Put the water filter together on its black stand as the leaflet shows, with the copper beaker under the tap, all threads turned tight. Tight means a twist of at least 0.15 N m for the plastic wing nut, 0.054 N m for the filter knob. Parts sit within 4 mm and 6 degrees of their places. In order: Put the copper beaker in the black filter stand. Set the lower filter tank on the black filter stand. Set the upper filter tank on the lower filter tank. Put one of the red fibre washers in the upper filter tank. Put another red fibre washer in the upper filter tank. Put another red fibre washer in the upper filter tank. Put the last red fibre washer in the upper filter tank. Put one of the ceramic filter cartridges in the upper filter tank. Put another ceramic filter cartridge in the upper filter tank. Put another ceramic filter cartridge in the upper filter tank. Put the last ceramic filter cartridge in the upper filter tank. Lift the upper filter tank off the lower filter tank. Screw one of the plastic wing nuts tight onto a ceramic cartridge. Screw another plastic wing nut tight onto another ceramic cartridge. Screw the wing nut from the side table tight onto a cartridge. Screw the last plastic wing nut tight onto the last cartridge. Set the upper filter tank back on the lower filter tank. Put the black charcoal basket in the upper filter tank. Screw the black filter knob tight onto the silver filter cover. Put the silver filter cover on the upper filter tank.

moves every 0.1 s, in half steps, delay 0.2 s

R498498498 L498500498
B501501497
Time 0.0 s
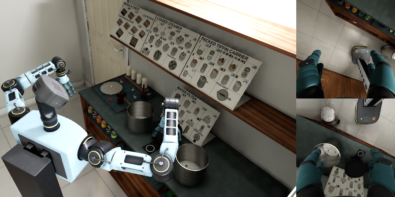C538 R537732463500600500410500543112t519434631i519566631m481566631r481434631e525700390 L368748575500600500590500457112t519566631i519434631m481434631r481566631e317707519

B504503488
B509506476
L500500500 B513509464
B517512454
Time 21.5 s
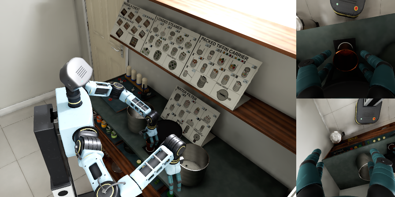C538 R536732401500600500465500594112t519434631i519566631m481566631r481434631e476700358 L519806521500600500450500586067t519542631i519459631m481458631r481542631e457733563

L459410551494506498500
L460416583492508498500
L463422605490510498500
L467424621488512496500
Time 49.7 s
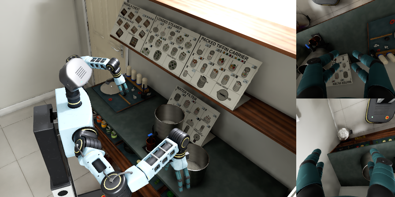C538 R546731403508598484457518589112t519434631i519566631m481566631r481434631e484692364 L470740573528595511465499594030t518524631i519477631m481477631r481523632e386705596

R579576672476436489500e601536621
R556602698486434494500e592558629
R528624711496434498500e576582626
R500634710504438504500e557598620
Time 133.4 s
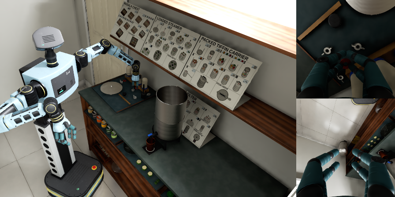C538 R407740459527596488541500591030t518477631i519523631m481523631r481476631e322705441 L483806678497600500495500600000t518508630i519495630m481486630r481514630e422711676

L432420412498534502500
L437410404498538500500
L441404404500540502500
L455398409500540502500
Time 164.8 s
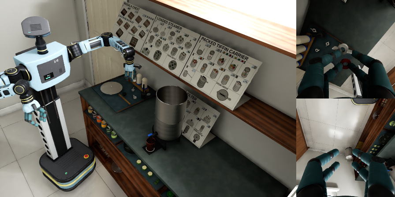C538 R356740490524596483559500581030t518477631i519523631m481523631r481476631e269705492 L479748624505600498462500407022t518520630i519482630m481485632r481515631e429699685

L528420443500604500500
L526420443500602500500
L528420441500602500500e520458413
L528420441500602500500e515454404
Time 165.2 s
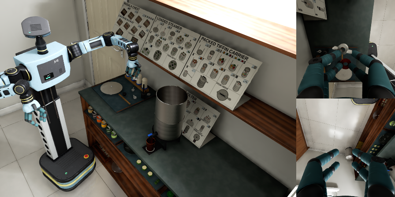C538 R356740490524596483559500581030t518477631i519523631m481523631r481476631e269705492 L484735614502600496417500445022t518520630i519482630m481485632r481515631e434693674

L526426445500596498500e511460404
L521434453500586498500
L515448462500566498500
L511464476500546498500
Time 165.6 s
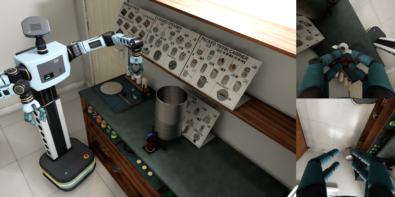C538 R356740490524596483559500581030t518477631i519523631m481523631r481476631e269705492 L489722604499600496400499501021t518520630i519482630m481485632r481515631e437686659

L504480488500526498500
hold
hold
hold
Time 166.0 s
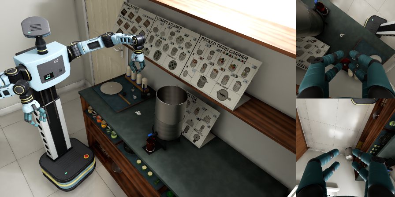C538 R356740490524596483559500581030t518477631i519523631m481523631r481476631e269705492 L492715598498600496405500532012t518516629i519488628m481485632r481515631e437683649

hold
hold
L498498502
L500498502
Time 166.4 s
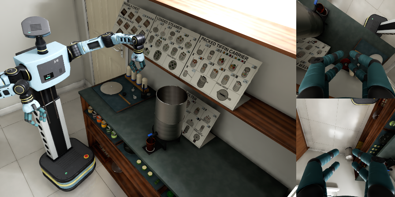C538 R356740490524596483559500581030t518477631i519523631m481523631r481476631e269705492 L492714598499600496406500534012t518516629i519488628m481485632r481515631e437683648

L500496502
L500496502
hold
L500498502
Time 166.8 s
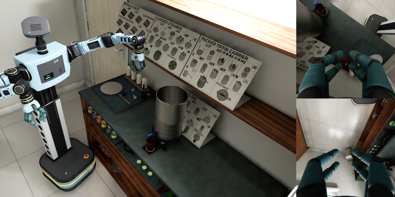C538 R356740490524596483559500581030t518477631i519523631m481523631r481476631e269705492 L492714598499600496406500534012t518516629i519488628m481485632r481515631e437683648

hold
hold
hold
hold
hold
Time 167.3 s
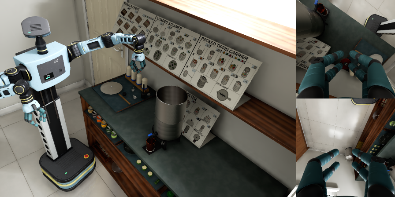C538 R356740490524596483559500581030t518477631i519523631m481523631r481476631e269705492 L493714598499600496406500534012t518516629i519488628m481485632r481515631e437683647

L496500502
L496500504
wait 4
B501500500
B505498502
B512495504
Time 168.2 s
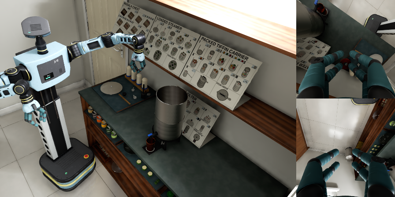C538 R356740490524596483559500581030t518477631i519523631m481523631r481476631e269705492 L492714598499600496406500534012t518516629i519488628m481485632r481515631e437683648

B521491507
B529488509
B535485511
B541482513
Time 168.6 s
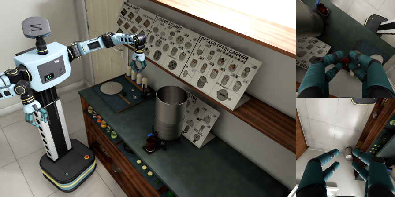C538 R359739488524596483558500581030t518477631i519523631m481523631r481476631e273705487 L494714597499600496405500533012t518516629i519488628m481485632r481515631e440683644

B546480515
B551479516
B554478517
B557477518
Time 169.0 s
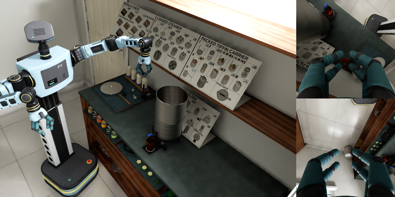C538 R374740473524596484555500584030t518477631i519523631m481523631r481476631e287705470 L505714587499600496404500529012t518516629i519488628m481485632r481515631e447683633

B559476519
B560475519
B559475519
B557476518
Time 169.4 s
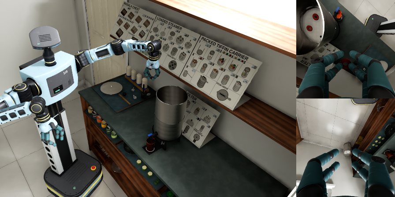C538 R394740454525596485551500586030t518477631i519523631m481523631r481476631e307705447 L519714575499600496403500524012t518516629i519488628m481485632r481515631e459683619

B555478517
B551479516
B546481515
B541483513
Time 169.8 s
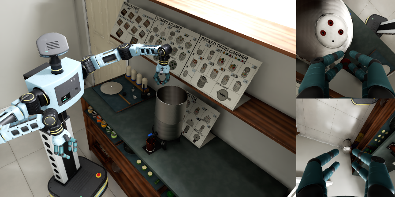C538 R416740436526596487546500589030t518477631i519523631m481523631r481476631e329705425 L534714563499600496402500519012t518516629i519488628m481485632r481515631e472683604

B535486511
B528488509
B521491507
B513494504
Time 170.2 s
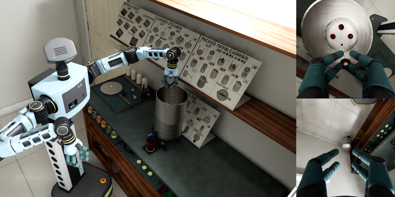C538 R432740423526596488543500590030t518477631i519523631m481523631r481476631e346705409 L546714555499600496401500515012t518516629i519488628m481485632r481515631e482683594

hold
hold
hold
B500500500
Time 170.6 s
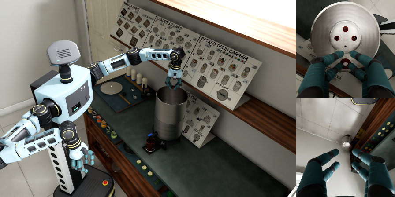C538 R438740419526596488541500591030t518477631i519523631m481523631r481476631e352705403 L550714552499600496401500514012t518516629i519488628m481485632r481515631e486683591

L502504500
L502514498
L500526500
L498550506
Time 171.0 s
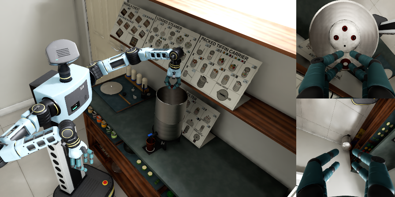C538 R438740420527596488541500591030t518477631i519523631m481523631r481476631e352705403 L549714553500600496401500514012t518516629i519488628m481485632r481515631e486683590

L496574508
L498602506
L498616502
L500622500
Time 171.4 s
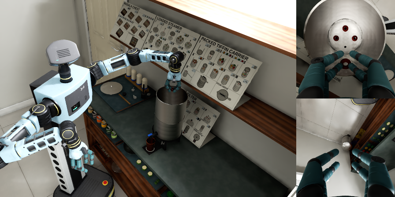C538 R438740420527596488541500591030t518477631i519523631m481523631r481476631e352705403 L550721553500600496401500514012t518516629i519488628m481485632r481515631e486686593

L498618500
L496610502
L496596502
L496574502
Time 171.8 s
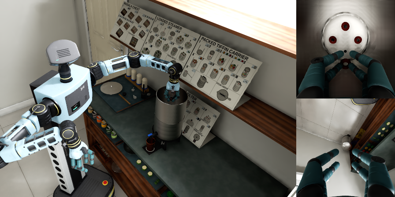C538 R438740420527596488541500591030t518477631i519523631m481523631r481476631e352705403 L550741553499600496401500514012t518516629i519488628m481485632r481515631e487694598

L498550502
hold
hold
hold
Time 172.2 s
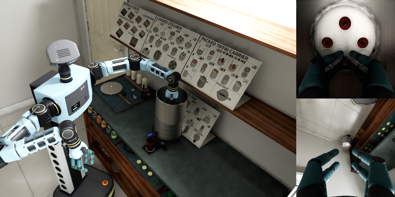C538 R438740420527596488541500591030t518477631i519523631m481523631r481476631e352705403 L550755553499600496401500514012t518516629i519488628m481485632r481515631e487699600

L496498502
hold
hold
hold
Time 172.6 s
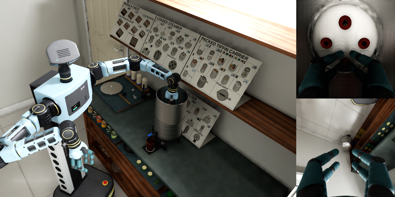C538 R438740420527596488541500591030t518477631i519523631m481523631r481476631e352705403 L550757553500600496401500514012t518516629i519488628m481485632r481515631e487700600

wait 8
L500506498
L500514496
L500520496
L500520498
L500518498
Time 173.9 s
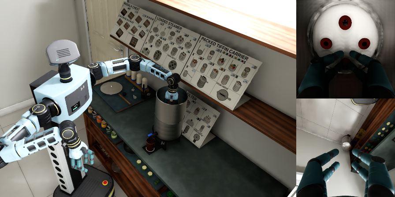C538 R438740420527596488541500591030t518477631i519523631m481523631r481476631e352705403 L550758553500600496401500514012t518516629i519488628m481485632r481515631e487700599

L498514500
hold
hold
hold
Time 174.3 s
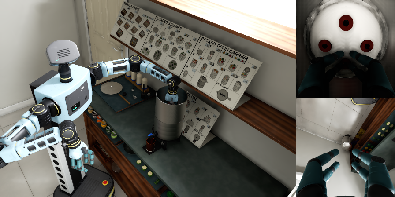C538 R438740420527596488541500591030t518477631i519523631m481523631r481476631e352705403 L550761552499600496401500514012t518516629i519488628m481485632r481515631e488701599

hold
Li500499500m500510496r500490496
Lt500501501i500497502m500505498r500495498
Lt500502501i500494502m500499499r500502499
Lt500503502i500493503m500496500r500504500
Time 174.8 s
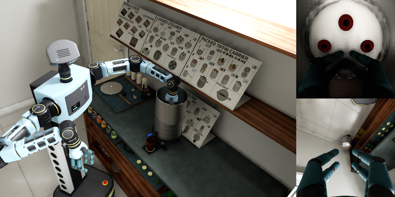C538 R438740420527596488541500591030t518477631i519523631m481523631r481476631e352705403 L550762553500600496401500514012t518516629i519488628m481485632r481515631e488702599

Lt500502501i500495502m500495500r500505500
Lm500496500
Lr500502500
hold
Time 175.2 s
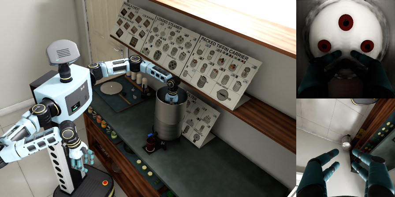C538 R438740420527596488541500591030t518477631i519523631m481523631r481476631e352705403 L550762553500600496401500514021t518519631i519482631m481483631r481518631e488702599

Lt500505500i500495500m500495500r500504500
L498492502t500517500i500483500m500484500r500516500
L498482502m500484500r500516500e502490494
L498456502e500478494
L498428500
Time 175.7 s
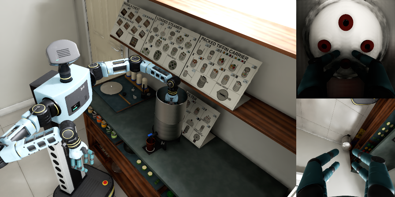C538 R438740420527596488541500591030t518477631i519523631m481523631r481476631e352705403 L550761553500600496401500514032t518525631i519477631m481476631r481523631e488702599

L498398500
L496376500
L496362502
L496356502
